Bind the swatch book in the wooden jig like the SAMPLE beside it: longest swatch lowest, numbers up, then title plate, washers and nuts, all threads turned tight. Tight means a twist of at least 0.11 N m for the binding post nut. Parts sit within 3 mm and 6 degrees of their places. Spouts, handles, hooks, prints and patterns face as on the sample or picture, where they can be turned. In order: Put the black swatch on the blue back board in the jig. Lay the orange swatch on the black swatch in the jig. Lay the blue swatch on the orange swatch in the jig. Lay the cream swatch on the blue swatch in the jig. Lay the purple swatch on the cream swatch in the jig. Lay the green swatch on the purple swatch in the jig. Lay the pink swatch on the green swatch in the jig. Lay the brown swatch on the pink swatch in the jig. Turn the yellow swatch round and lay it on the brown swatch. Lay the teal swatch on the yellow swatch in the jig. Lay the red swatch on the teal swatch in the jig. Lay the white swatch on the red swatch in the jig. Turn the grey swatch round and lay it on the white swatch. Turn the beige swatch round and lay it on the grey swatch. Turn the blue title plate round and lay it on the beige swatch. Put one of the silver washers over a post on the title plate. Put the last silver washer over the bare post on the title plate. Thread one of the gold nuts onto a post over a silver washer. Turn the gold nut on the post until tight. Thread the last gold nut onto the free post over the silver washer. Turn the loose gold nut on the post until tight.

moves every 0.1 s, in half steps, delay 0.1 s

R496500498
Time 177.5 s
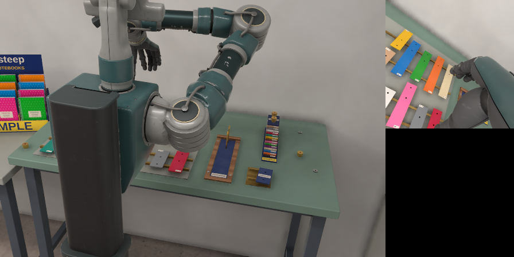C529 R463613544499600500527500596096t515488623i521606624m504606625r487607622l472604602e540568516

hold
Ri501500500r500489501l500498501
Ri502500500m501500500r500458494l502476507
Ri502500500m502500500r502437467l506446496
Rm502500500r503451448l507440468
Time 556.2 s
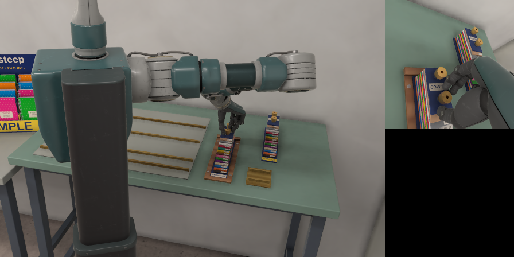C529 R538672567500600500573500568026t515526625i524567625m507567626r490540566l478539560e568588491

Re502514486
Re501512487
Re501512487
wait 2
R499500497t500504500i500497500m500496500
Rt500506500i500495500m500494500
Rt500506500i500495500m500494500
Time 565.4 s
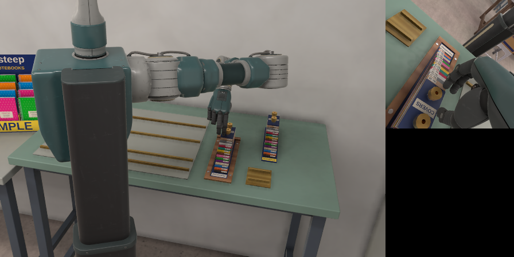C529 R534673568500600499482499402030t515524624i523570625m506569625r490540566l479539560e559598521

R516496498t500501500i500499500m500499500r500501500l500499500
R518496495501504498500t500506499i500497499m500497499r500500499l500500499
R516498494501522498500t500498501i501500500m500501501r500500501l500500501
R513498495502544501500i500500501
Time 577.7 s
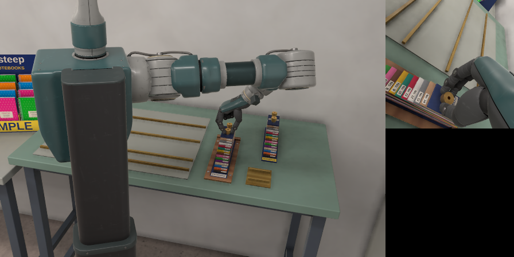C529 R539673567500600500404500530011t514533624i524558625m507561625r490543556l478541551e568586491

hold
hold
R498500499500512500500
R498500499500524500500
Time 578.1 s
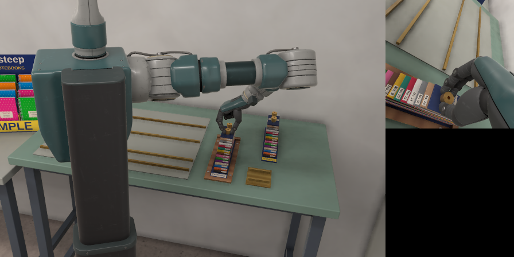C529 R539673567500600500406500534011t515533624i524558625m507561625r490543556l478541551e568585490

R498500499500526500500
R498500499500524500500
R500500500500516500500t503520492i498493497m498487494
Rt496515494i499495498
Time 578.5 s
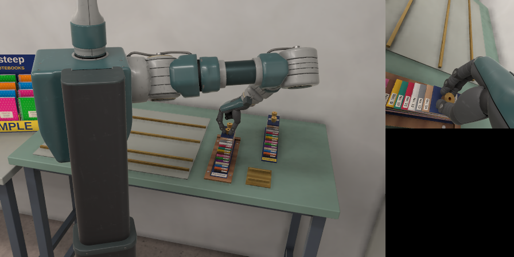C529 R539673567499600500413500550000t526542622i523553623m507558624r490543556l478541551e568583487

Rt492506497i500496499m500498500
R498500499t492507497i500495499m501499501
R498500499501500498500
R497500501
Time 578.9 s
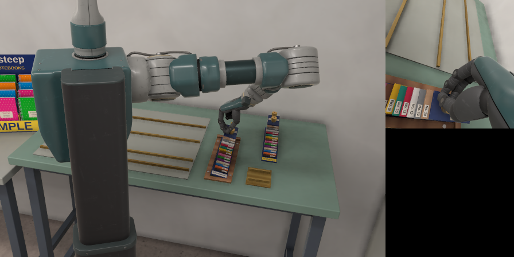C529 R539673567499600500414500551000t524545621i523554624m506552622r490543556l478541551e568583487

R495502502t493506498
R490502502t492503499i500497499m500500501
R490500502t492501500i500498500m500501501
R490500502t493500500m500502501
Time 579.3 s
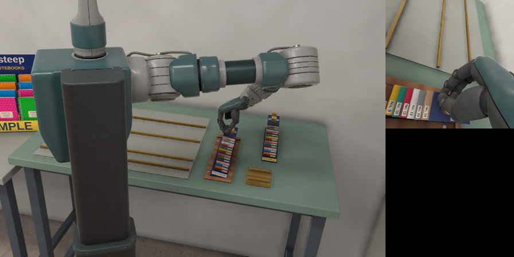C529 R538673567500600500414500551000t523544622i523554624m506552623r490543556l478541551e568583487

R489500504t493499501i500499500m500502501e501510503
R489498504t493493503i500503501m500505502r500498507l501498506
R488498502m500505502
R487496501t495493502m500505502l500499505
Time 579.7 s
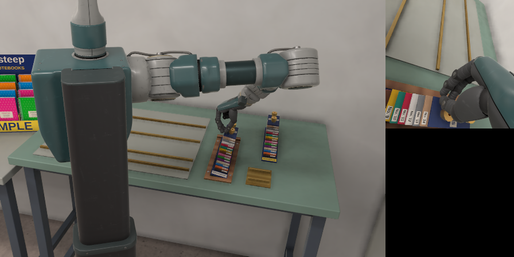C529 R536673567500600500414500551000t518540624i523556625m506555624r490541560l479540554e568584487

R487494499t496494501m500502501r500500502l500500502
R486488498r500500502l500500502
R485482496r500500502
R485478494m500499500r500500502l500500502
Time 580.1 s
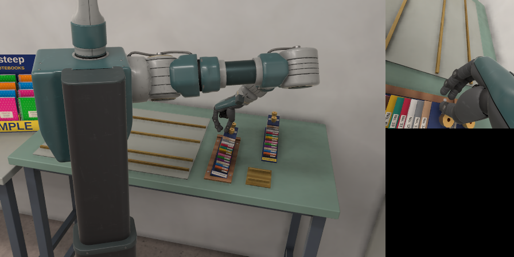C529 R533671568500600500414500551008t514534625i523557626m506558626r490541564l479539558e568583487

R486476492t499500500
R492476494t500501500r500499501
R493482495t501502500
R496490498t502502500
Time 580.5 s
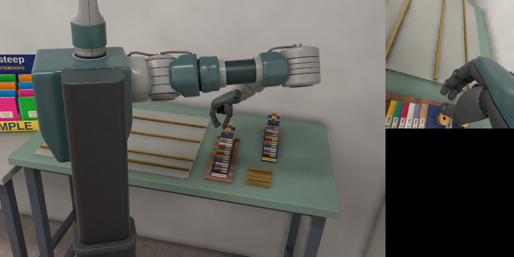C529 R531666567500600500414500551008t513535625i523557626m506557626r490540566l478539559e568581485

hold
hold
hold
hold
R504498485t500498500i500502500m500502500
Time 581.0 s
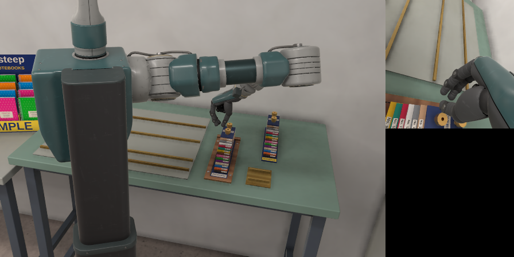C529 R531666567500600500414500551006t515536625i523557626m506557626r490540566l478539560e568581485

R512496472t500493500i500507500m500508500
R520496463t500487500i500512500m500513500
R523496457t500484500i500516500m500516500
R525496456t500482500i500517500m500517500e497492457
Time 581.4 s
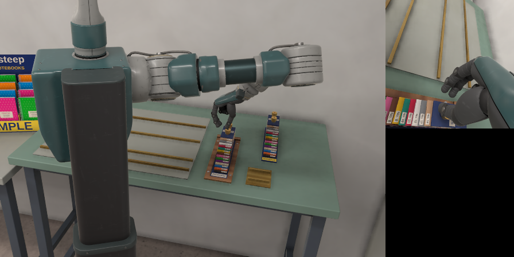C529 R535665561500600500414500551025t515527625i523567626m506567626r490540566l478539560e567578478

R525496456t500482500i500517500m500517500e496496459
R523496456t500483500i500516500m500516500e494494463
R523496456e493492460
R523496457t500495499
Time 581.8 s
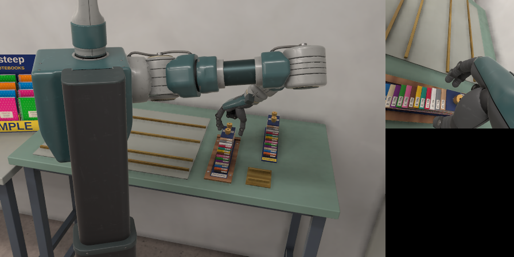C529 R541665551500600500414500551069t515505625i524589626m506589626r490540566l478539560e566577469

R524496458
R522496464
R517496470500502500500
R507498483
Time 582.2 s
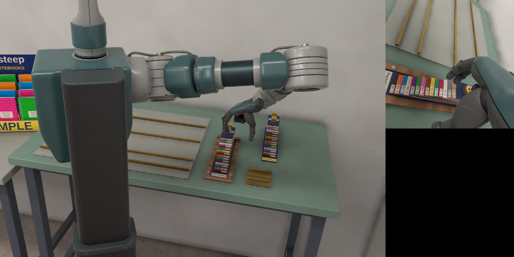C529 R546664543500600500414500551074t515502624i524591626m506592626r490540566l478539560e564575462

hold
R497500501
hold
hold
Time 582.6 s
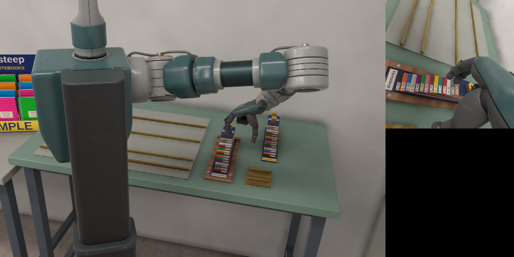C529 R547664542500600500414500552074t515502624i524591626m506592626r490540566l478539560e564574461

hold
R497500501
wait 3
R496484498
R496466494
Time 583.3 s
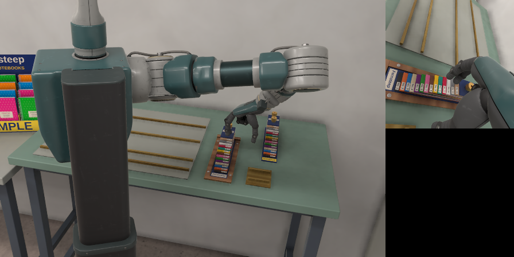C529 R547663542500600500414500551074t515502624i524591626m506592626r490540566l478539560e564574461

R496444489e490488474
R494428484e486486468
R495422482e483480469
R494424484e483480469
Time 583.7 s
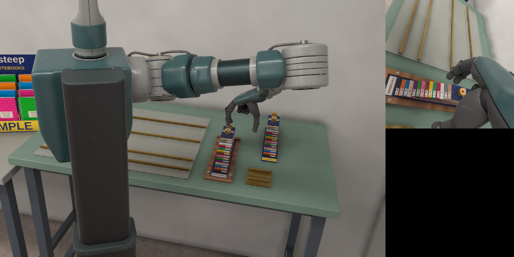C529 R546648539500600500414500552074t515502624i524591626m506592626r490540566l478539560e560570454

R494440489
R497458492
R497480497
hold
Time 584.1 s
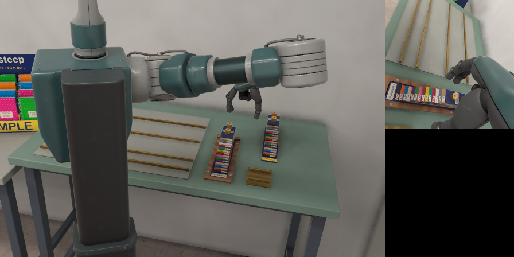C529 R546639537500600500414500552074t515502624i524591626m506592626r490540566l478539560e558567450

R497500501
hold
hold
hold
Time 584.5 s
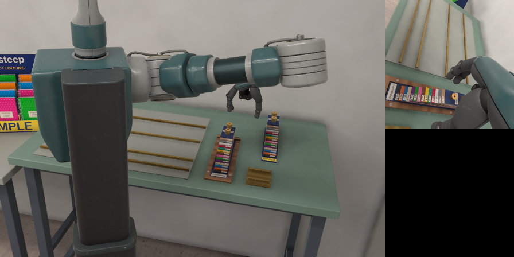C529 R546639537500600500414500552074t515502624i524591626m506592626r490540566l478539560e558567450

hold
hold
hold
hold
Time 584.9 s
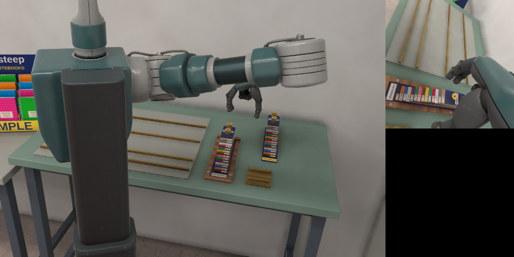C529 R546639537500600500414500552074t515502624i524591626m506592626r490540566l478539560e558567450

done
